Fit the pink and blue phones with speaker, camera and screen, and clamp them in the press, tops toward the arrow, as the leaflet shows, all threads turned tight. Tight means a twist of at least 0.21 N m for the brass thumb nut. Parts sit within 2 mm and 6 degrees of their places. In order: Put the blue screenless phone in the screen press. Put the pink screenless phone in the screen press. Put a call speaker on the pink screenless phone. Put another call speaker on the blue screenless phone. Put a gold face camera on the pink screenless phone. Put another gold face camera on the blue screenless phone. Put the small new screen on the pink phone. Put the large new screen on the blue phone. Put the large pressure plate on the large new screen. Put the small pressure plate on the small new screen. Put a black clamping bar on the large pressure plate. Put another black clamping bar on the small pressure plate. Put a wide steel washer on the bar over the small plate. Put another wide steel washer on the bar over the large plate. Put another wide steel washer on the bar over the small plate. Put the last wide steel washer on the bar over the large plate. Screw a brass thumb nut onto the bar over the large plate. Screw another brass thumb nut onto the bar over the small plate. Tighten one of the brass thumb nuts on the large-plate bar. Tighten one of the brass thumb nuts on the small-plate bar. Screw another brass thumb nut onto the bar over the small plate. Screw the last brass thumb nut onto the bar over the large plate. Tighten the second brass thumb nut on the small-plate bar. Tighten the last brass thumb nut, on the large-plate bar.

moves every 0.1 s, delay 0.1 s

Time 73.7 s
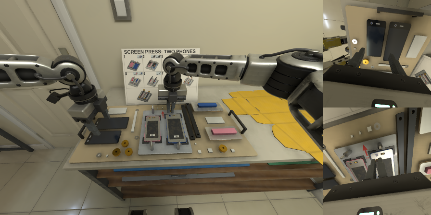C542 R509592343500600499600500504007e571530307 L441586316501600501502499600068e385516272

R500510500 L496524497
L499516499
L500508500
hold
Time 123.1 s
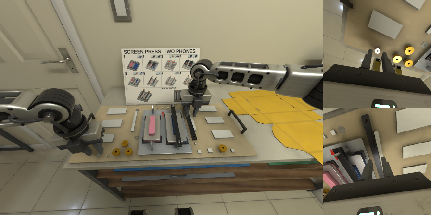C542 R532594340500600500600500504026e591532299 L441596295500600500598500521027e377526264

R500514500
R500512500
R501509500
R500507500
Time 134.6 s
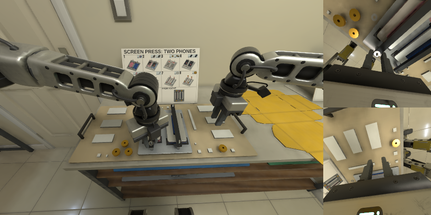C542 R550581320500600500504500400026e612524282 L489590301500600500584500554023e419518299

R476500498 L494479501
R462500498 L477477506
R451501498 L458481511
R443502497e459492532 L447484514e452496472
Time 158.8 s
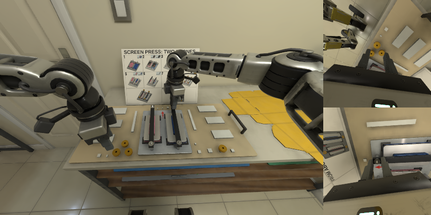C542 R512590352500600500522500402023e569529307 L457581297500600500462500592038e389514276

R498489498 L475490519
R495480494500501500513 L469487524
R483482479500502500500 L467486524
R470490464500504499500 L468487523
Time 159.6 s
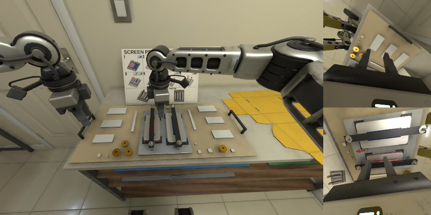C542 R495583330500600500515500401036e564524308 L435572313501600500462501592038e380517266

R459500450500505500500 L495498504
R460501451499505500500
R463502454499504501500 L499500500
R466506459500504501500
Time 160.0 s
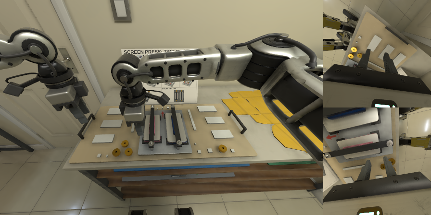C542 R478583309501600500508500400036e551523308 L433571315500600500462500592038e380517265

R475514470500503500500e474503497
R484522481e482507498
R493522491
R497517496
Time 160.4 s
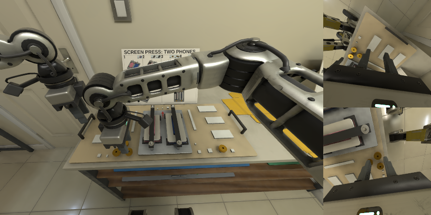C542 R469590297501600500504500400036e540524307 L433571315500600500462500592038e380517265

R500509500
hold
hold
hold
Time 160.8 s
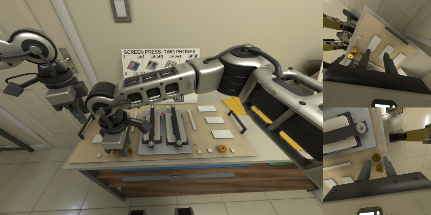C542 R468593297500600500504500400036e539526307 L433571315500600500462500592038e380517265

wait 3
R500496500500495500500 L500497500
R500493500500489500500 L501495500
R501495500500479500500 L501498501
R501498500500472500500 L500503501e501497500
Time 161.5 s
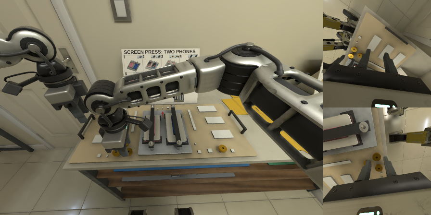C542 R468592297500600500512500401036e539526307 L433570315500600500462500592038e380517265

R501501500500473500500 L500504500
R500502500500477501500
R500504500500485500500 L500500500
R500506500500493500500
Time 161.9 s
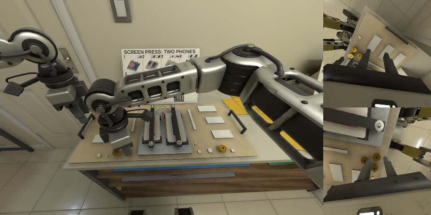C542 R469592297500600500548500412036e540527307 L433571315500600500462500592038e380516265

hold
hold
hold
hold
hold
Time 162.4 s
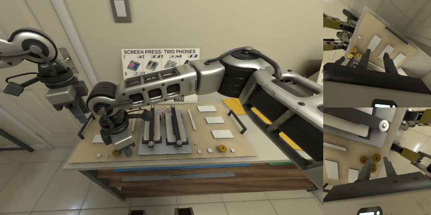C542 R469593297500600500553500415036e540528307 L433571315500600500462500592038e380516265

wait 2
R500509501
R501517501
R501517500
R500513500
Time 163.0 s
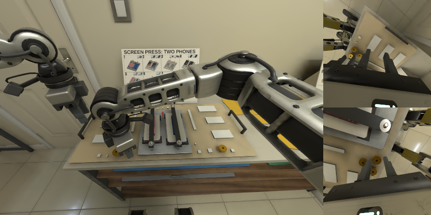C542 R469598297500600500553500415036e539529307 L433571315500600500462500592038e380516265

hold
R500502500
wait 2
R500500500500500500485
hold
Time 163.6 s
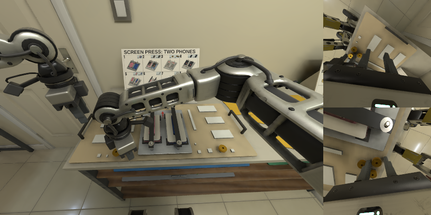C542 R469600297500600500553500415036e539531307 L433571315500600500462500592038e380516265

hold
hold
hold
hold
R500490500 L500498500
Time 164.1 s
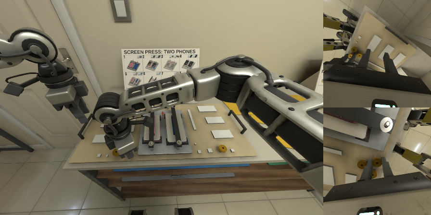C542 R469600297500600500553500415026e539531307 L433571315500600500462500592038e380516265

R500478501 L500496500
R503464504 L500498500
R507458509500498500500 L500503500
R518466522500492500500 L500504500
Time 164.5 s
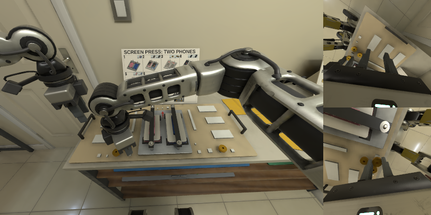C542 R470592298500600500553500415025e541527307 L433570315500600500462500592038e380516265

R529481536500486500500
R536492544500483500500
R537498545500482500500
R537500545500483499500
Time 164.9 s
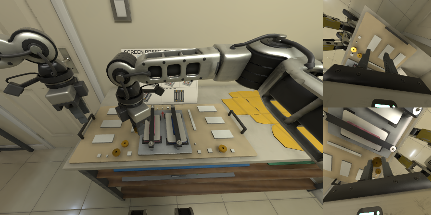C542 R480582311499600500567500426025e552523308 L433571315500600500462500592038e380516265

R537500545500483499500
R537500545501483500500
R536500545501483500500
R533500541500485500500
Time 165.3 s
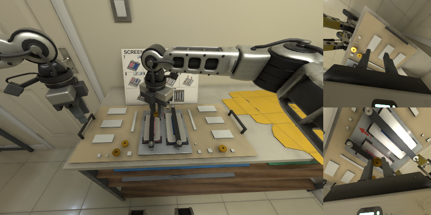C542 R496582331500600500584500445025e564525308 L433571315500600500462500592038e380516265

R530501537500486500500
R525502531501487499500
R520503524501489499500
R513505515
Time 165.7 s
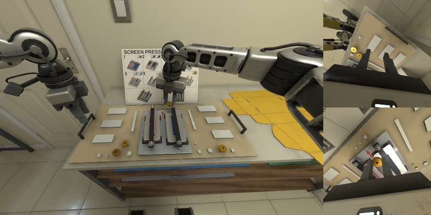C542 R509582347500600500593500464025e569527307 L433571315500600500462500592038e380516265

R507507509500498500500
R503505504
hold
R500500500
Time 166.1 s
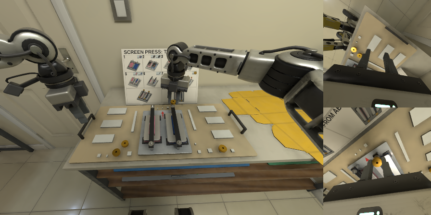C542 R513584352500600500595500469025e569529307 L433571315500600500462500592038e380516265

hold
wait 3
R499501500
R499503500
R499505500
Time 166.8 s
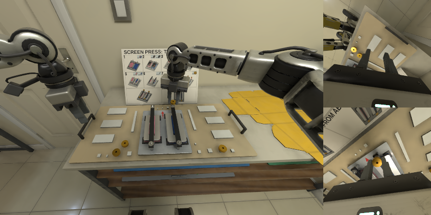C542 R512585352500600500595500469025e569529307 L433571315500600500462500592038e380516265

R500506500
R500506500
R500504500
hold
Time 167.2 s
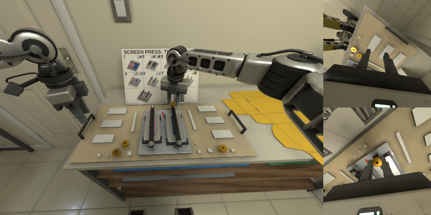C542 R512587352500600500595500469025e569530307 L433571315500600500462500592038e380516265

hold
L509504493500498500500
L519509486500496500500
L531515477500494500500
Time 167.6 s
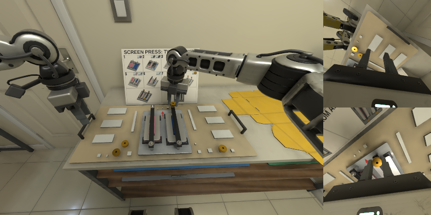C542 R512587352500600500595500469025e569530307 L436572313500600500460500592038e380516265

L539520472500492500500
L540523470500492500500
L537525472500492500500e516497522
L527528480500494499500e516501520
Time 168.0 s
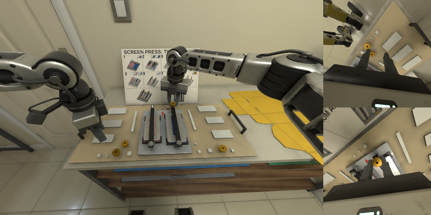C542 R512587352500600500595500469025e569530307 L451581301500600500450500587038e385516272

L516529488
L507524494499499499500
L502516498
L500508500
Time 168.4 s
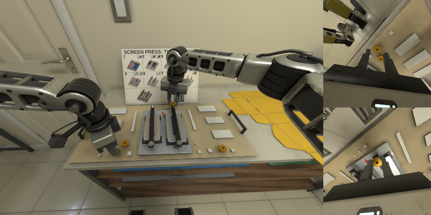C542 R512587352500600500595500469025e569530307 L458592297501600500447500585038e390518279

L500503500
hold
hold
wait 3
L499508500
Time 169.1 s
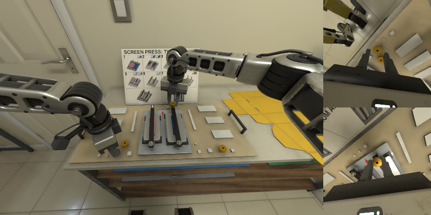C542 R512587352500600500595500469025e569530307 L458593297501600500447501585038e390519279

L499516500
L500518500
L500513500
L500507500
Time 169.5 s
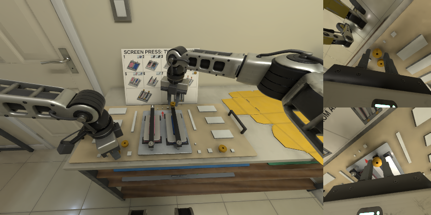C542 R512587352500600500595500469025e569530307 L457599297501600500447501585038e390522281

hold
hold
hold
L500500500500500501483
hold
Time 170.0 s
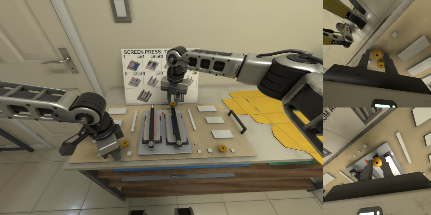C542 R512587352500600500595500469025e569530307 L457600297501600500447501585038e390523281

hold
hold
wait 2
L500489500
L500477500
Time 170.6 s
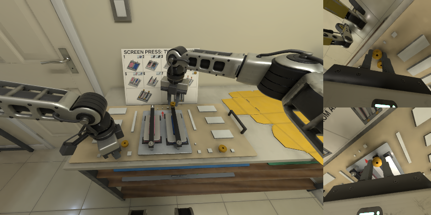C542 R512587352500600500595500469025e569530307 L457600297500600500447500585026e391522282

L505464500e500480495
L510458501500497500500e506476498
L517467502500482500500e513478505
L522482503500467500500e519483512
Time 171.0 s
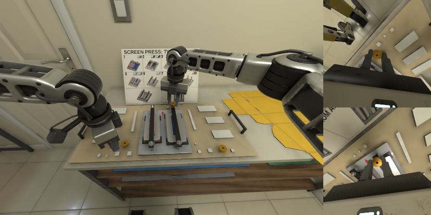C542 R512587352500600500595500469025e569530307 L460584297500600500443500582026e391515280

L529493504500459500500e527487519
L533497504500458499500e532489520
L535499504500458499500e534489519
L534500504500458499500e533489516
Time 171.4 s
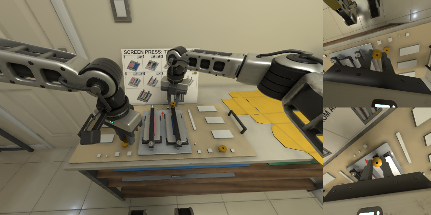C542 R512587352500600500595500469025e569530307 L473581299500600500407500536026e402509287

L530501504500461500500
L525501503500465500500
L519501502500471500500
L514503502500478499500
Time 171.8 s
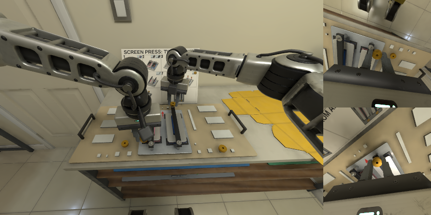C542 R512587352500600500595500469025e569530307 L485582300500600500402500482026e416505293

L510505502500488499500
L508507501
L505505500
hold
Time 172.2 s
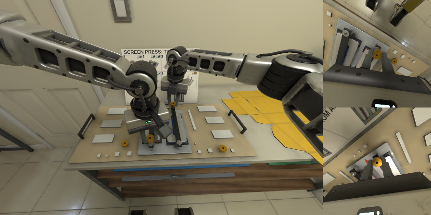C542 R512587352500600500595500469025e569530307 L489584301500600500405500467026e421505295

hold
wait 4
L500501500
L499503500
L499505500
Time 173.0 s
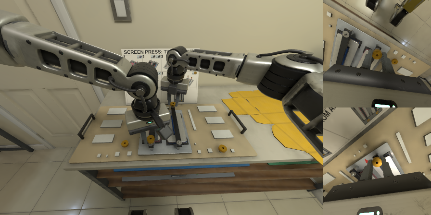C542 R512587352500600500595500469025e569530307 L490584301500600500405500468026e421505295

L499506500
L500506500
L500505500
hold
